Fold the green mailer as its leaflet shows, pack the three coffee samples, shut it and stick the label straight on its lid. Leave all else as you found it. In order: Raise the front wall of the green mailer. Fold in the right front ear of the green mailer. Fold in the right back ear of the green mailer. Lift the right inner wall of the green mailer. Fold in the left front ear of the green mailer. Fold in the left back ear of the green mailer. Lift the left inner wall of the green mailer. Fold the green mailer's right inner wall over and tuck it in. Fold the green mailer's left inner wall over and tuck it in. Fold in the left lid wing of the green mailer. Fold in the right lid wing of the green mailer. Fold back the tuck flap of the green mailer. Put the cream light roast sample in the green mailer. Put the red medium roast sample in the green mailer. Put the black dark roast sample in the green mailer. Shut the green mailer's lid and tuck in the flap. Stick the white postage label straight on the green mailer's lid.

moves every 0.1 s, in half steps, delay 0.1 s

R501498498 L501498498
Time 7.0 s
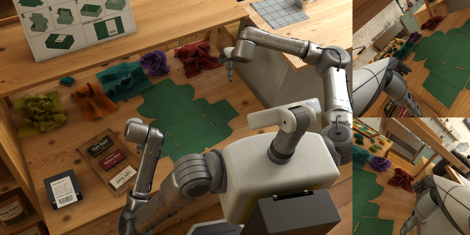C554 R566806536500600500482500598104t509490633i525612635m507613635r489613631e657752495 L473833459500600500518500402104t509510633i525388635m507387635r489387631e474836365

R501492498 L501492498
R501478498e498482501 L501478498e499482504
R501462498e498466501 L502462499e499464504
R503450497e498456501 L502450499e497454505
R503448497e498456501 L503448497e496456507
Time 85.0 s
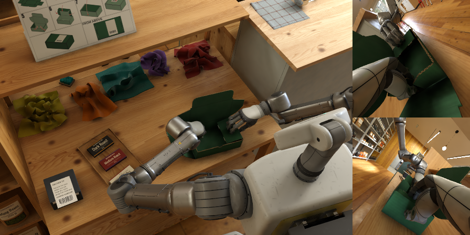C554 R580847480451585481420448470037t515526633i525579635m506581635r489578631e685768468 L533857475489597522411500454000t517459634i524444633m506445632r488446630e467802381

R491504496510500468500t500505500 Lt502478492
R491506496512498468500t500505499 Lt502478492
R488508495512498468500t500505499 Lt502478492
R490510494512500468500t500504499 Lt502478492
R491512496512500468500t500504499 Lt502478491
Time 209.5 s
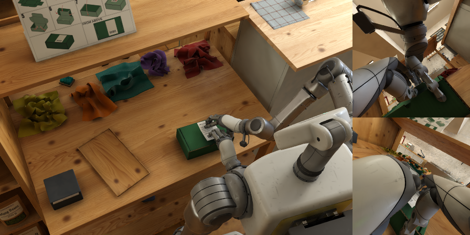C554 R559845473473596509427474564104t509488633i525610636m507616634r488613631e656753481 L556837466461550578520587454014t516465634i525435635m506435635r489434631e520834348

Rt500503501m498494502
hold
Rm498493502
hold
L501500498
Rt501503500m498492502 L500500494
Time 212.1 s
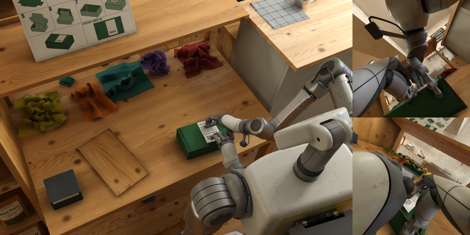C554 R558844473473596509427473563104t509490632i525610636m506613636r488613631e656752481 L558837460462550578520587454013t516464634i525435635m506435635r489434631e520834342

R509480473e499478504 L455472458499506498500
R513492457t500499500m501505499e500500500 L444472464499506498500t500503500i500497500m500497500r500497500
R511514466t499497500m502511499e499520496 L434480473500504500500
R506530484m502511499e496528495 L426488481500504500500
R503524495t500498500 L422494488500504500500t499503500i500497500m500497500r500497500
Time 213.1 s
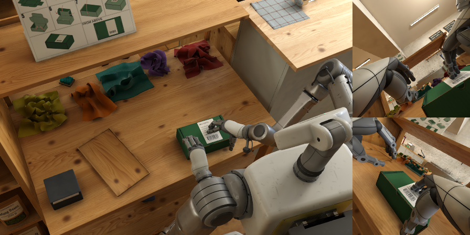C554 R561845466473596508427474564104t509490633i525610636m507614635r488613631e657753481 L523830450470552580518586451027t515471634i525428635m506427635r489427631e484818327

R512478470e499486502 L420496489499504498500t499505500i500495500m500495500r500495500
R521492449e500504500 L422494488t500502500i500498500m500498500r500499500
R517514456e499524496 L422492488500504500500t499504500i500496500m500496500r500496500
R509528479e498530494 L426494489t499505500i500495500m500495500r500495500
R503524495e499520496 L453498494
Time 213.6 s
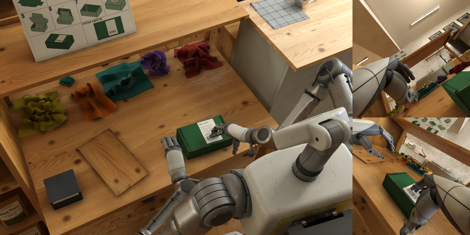C554 R564844458474596507427476564104t509490633i525610636m507613635r488613631e657756481 L502829447473552581516585450037t514476634i525423635m506422635r489422631e467804322

R502510499m500499500 L485498498498500501500
hold
R502504499m499497501
R500490500
R499476504m499496502
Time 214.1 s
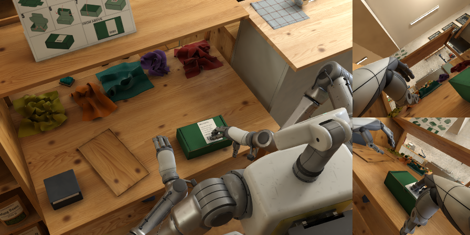C554 R564845458473596508427474564104t509490633i525610636m507615634r488613631e657757480 L498829447474553580516585449045t514480634i525419635m506418635r489418631e466803321

R489476528e496464507
R481484551m501500500e489464507 L501498498
R476494563m500501499e493472506
R477502560e495486504
R486514539e494506500
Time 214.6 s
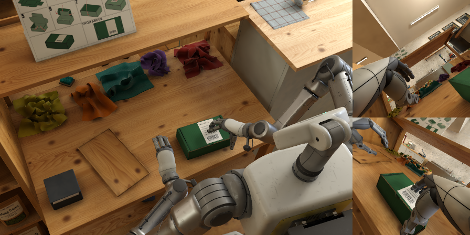C554 R560842469475596507427476564104t509490633i525610636m506612635r489613631e656749482 L498829447474553580516585449045t514480634i525419635m506418635r489418631e466803321

R497526513e495520497
R502520499
hold
hold
Rm500497502
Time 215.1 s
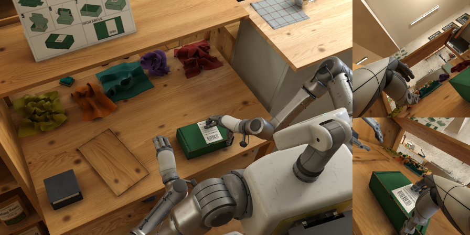C554 R558845472474596508427475564104t509490633i525610636m507615634r488613631e655752482 L498829447473553581516585449045t514480634i525419635m506418635r489418631e466802321

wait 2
Rm499497502
hold
R501504498m499497502
R504484501m499497502
R510462506
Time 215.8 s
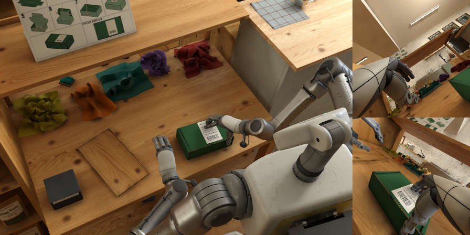C554 R558844473473596509428474564104t509490633i525610636m507614635r488613631e656752481 L498829447473553580516585449045t514480634i525419635m506418635r489418631e466803321

R528446517m500499500e532442504
R549444526m500501499e553438498
R566452538e576442489
R575464546e580456482
R578476551e585466477 Le496500507
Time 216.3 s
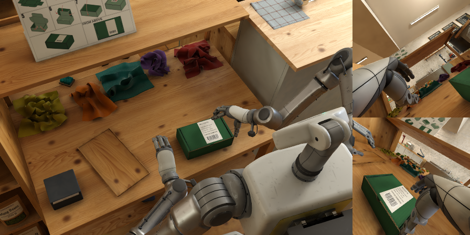C554 R567833478474596507427476564104t509490633i525610636m506612636r489613631e667739481 L498829447474553580516585449045t514480634i525419635m506418635r489418631e466802321

R581486554e585478470
R581492552e582486467
R581492552e577490464
R578492551e570498462
R571492547e565502463
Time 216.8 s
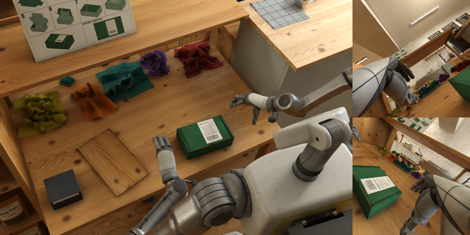C554 R588829492474596507427476564104t509490633i525610636m506612636r489613631e689733473 L498829447474553580516585449045t514480634i525419635m506418635r489418631e465802322

R548496530e541502476
R523498514e518504489
hold
hold
hold
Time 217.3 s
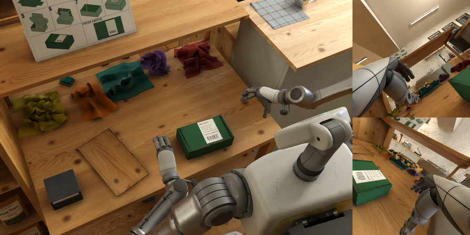C554 R599828500474596507427476564104t509490633i525610636m506612636r489613631e698734467 L498829447473553580516585449045t514480634i525419635m506418635r489418631e466802322

hold
hold
hold
hold
hold
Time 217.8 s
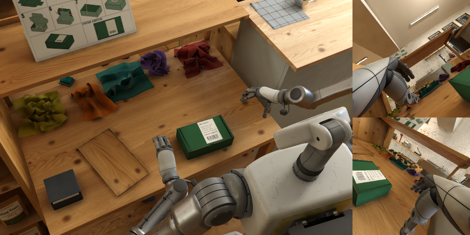C554 R599828500474596507427476564104t509490633i525610636m506612636r489613631e698734467 L498829447473553580516585449045t514480634i525419635m506418635r489418631e466802322

hold
hold
hold
hold
hold
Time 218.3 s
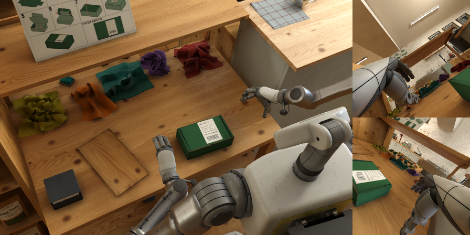C554 R599828500474596507427476564104t509490633i525610636m506612635r489613631e698734467 L498829447473553580516585449045t514480634i525419635m506418635r489418631e466802322

done
